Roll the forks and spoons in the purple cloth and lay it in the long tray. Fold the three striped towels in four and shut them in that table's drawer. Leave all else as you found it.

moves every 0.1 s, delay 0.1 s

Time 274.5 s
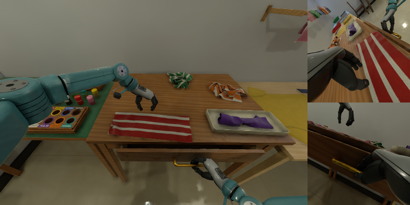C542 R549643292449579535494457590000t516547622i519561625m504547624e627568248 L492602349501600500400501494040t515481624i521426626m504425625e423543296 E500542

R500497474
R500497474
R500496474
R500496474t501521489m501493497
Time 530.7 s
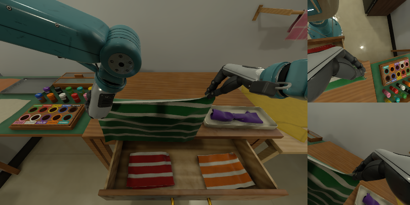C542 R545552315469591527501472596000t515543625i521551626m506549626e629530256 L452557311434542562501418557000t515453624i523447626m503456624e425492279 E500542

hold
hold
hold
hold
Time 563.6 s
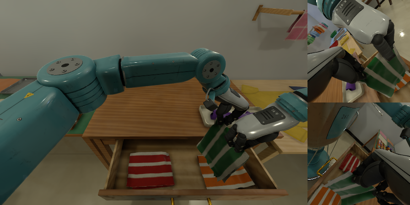C542 R560574283504600499400504502000t514535624i521549625m505550625e635535240 L560574306506600500400506502000t516463625i522450626m505450625e463531295 E500542

R510512499 L510512500
R511516499501500498500 L511515499500500498500
R510518499500500498500 L511517499
R509518499500500498500 L509518500500500498500
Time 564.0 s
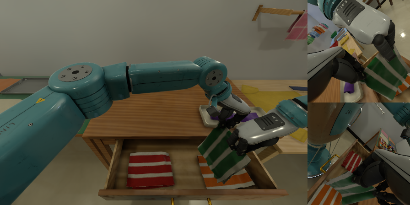C542 R564580283506600500400506502000t514535624i521549625m505550625e636536237 L564580305508600500400508502000t516463625i522450626m505450625e466534294 E500542

R508518500 L507519500
R507519500 L506520500
R505520500 L505520500e505508498
R502520500 L503520500
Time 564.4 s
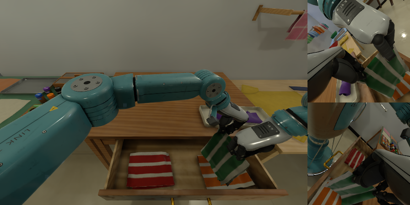C542 R567588283507600499400507502000t514535624i521549625m505550625e636538234 L567588305509600499400509502000t516463625i522449626m505450625e469540293 E500542

R496518500 L496518500e494512501
R490515500 L490516500e487516503
R485513500 L485513501e483513505
R483511500 L483511501
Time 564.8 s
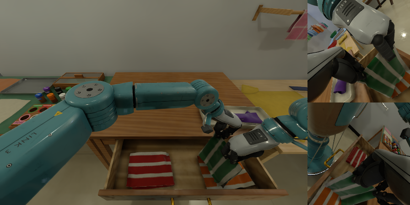C542 R565595283507600499400507502000t514535624i521549625m505550625e636539235 L565595305509600500400509502000t516463625i522450626m505450625e467544293 E500542

R481509500 L482509501
R481508500 L481508500e479508504
R481509500 L480509500500500500500e479513503
R481509500e494497520 L481509500e480513502
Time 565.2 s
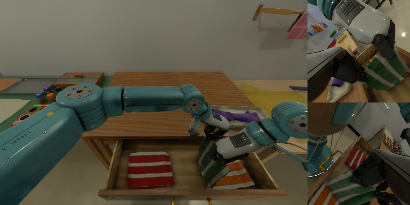C542 R557599283507600499400507502000t514535624i521549625m505550625e634540243 L557599305510600500400510502000t516463625i522450626m505450625e459548296 E500542

R482510500500500499500 L482510501e481508502
R483510500 L482511501500500499500
R483511500 L483511501
R483511500 L483512500
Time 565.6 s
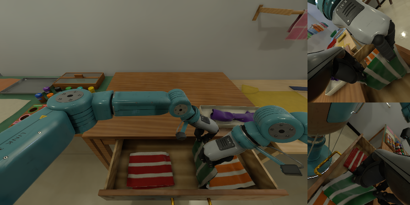C542 R549603283508600499400508502000t514535624i521549625m505550625e631539251 L549604306511599500401511502000t516463625i522449626m505450625e451552297 E500542

R483512500 L483512500
R483512500 L483512500
R483513500500500499500 L483513501500500499500
R484513500 L483513501
